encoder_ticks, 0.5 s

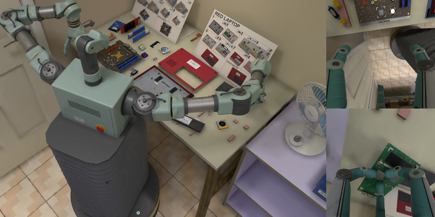R joints 102 68 -115 68 -108 89 89, 497 -588 858, 7 -4 -100, 43 90 0, 22, tips 0 -19 133, 16 9 132, -17 9 133. L joints 116 68 -98 130 -112 118 -68, 348 314 990, 0 0 -100, 0 -100 0, 142, tips 0 82 147, 71 -41 147, -71 -41 147. Torso joints 298. Base. Camera -662 -587 2136, 57 24 -79, 40 -91 1
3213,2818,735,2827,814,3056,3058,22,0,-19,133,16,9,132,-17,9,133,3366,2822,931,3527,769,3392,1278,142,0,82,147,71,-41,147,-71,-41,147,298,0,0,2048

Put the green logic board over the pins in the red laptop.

3287,2847,710,3041,766,3082,3123,7,0,-6,124,-1,-1,119,1,-2,117,3366,2822,930,3527,769,3392,1278,142,0,82,147,71,-41,147,-71,-41,147,298,0,0,2048
